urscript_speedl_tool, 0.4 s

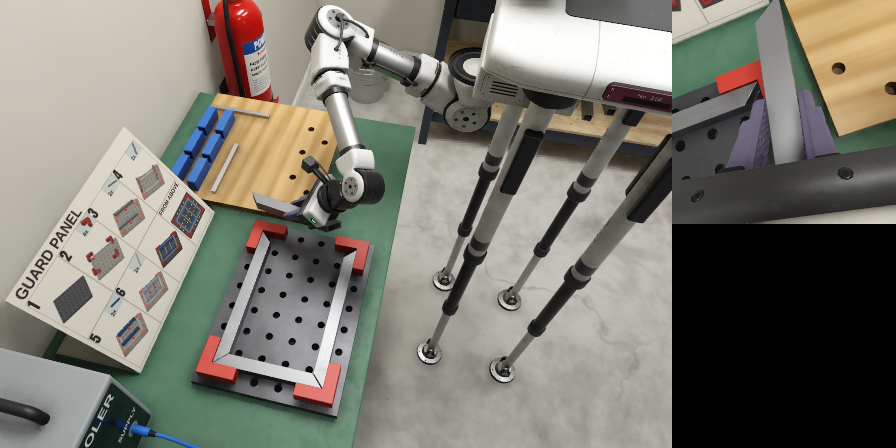R -93 882 663, -66 70 27, 38 0 93, 25. Base. Camera 999, 0 82 58, 100 0 0

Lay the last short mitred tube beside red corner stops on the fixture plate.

speedl(in_tool([-0.120, -0.070, -0.026, 0.23, 0.00, -0.22]), a=5)
rq_move(255)
set_base([0.000, 0.000, 0.000])
